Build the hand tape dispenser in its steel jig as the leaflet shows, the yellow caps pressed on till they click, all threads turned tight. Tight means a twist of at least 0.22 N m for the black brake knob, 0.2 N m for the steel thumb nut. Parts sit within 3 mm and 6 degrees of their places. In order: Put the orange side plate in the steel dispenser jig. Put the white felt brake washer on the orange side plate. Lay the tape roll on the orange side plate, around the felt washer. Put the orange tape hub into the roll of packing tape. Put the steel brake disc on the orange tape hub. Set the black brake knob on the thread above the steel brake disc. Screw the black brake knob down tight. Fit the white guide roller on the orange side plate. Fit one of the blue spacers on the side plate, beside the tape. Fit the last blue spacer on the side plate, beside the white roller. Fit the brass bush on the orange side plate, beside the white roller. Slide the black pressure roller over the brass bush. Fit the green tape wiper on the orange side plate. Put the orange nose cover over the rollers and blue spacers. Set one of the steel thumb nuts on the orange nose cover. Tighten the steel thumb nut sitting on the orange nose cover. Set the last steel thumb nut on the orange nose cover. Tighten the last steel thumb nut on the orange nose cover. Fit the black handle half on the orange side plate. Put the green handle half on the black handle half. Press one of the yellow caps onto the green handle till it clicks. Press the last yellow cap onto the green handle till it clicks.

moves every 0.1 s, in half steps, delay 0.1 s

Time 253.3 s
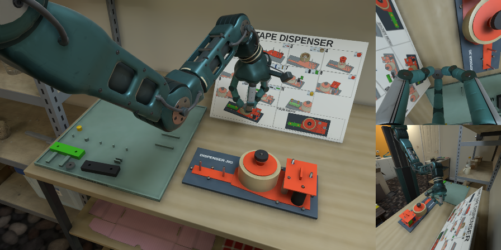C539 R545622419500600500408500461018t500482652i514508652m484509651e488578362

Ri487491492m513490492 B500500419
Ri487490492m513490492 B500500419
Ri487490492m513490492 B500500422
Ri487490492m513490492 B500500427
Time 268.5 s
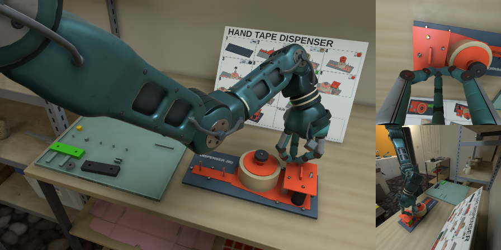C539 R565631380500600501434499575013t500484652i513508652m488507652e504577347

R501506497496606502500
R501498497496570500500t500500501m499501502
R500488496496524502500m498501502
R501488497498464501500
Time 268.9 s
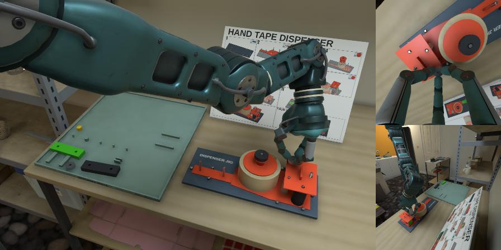C539 R565631380500600500488500599014t500484653i514508653m487507653e514562355

R499494498500414500500
R495498498500390500500t500501499i500500499m500500499
R496498497500382500500
R499500498500380500500
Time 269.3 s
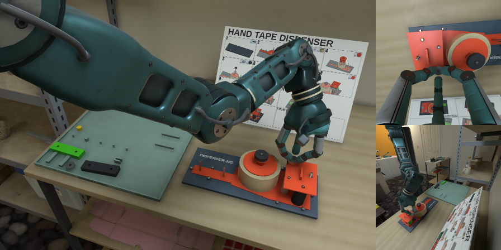C539 R565630380500600500433499574014t500485653i513508653m486508653e506573350

R501502497500380500500
R501502497500378500500
R499500498500382500500
R500498500502420499500
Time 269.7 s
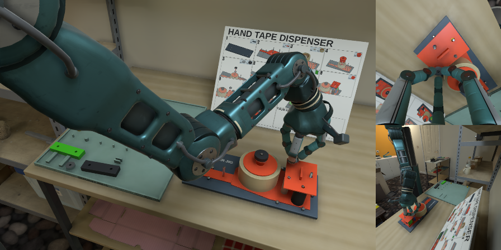C539 R565630380499600499400499494014t500485652i513508652m486508653e498584339

R502500499502466499500
hold
R500502500
hold
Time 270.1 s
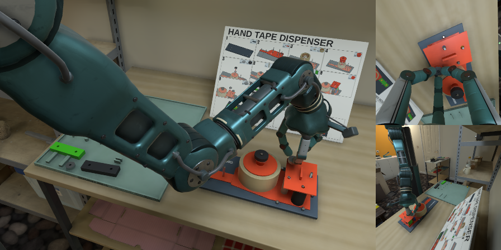C539 R565630380500600500405500469014t500485652i513508652m486508653e497586336

R499508498
R499518498500504500500
R497516499500540500500
R498508501500588500500
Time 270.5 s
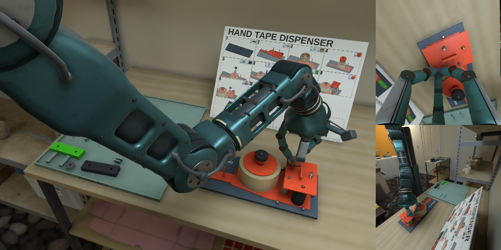C539 R565631380500600500404500473014t500485652i513508652m487508652e497587335

R501508502500616500500
R501508502498622501500m500500501
R503508501498622501500
R502508499498622501500
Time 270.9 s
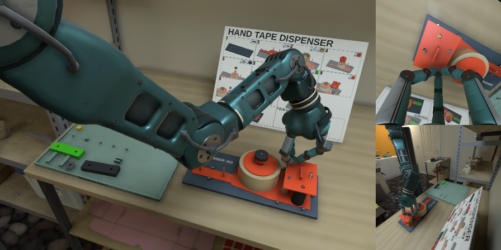C539 R565631380500600501420499560013t500485652i514508652m487507652e503578346

R502508499496620502500t500499500m499501501
R502508499496614502500t500499501
R501500497496584502500i499499501
R500490496498540501500t500500501m498501502
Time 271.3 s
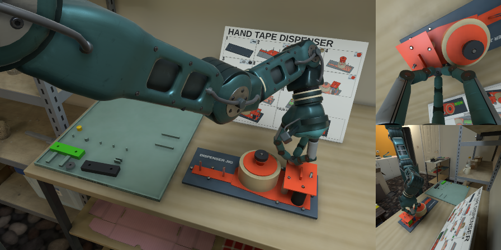C539 R565631381500600501480499598014t500484652i514508652m488507652e512566353

R501488497498480501500
R499492498500424500500i500500499
R497496499500390500500m501500499
R496500500500380500500
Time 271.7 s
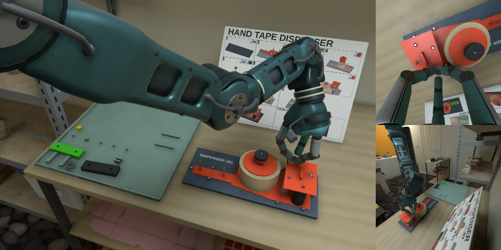C539 R565630380499600501445499583014t500484653i513507652m486508653e507573350

R498500501500380500500
R501502497500380500500
R501500497500380500500
R499500498502380499500
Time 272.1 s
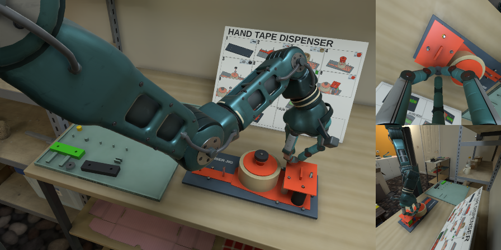C539 R565630380499600500402499521014t500484653i513508652m487508652e500582342

R501506497501410497500
R501516497501458497500
R500518500501520502500
R498510501501578502500
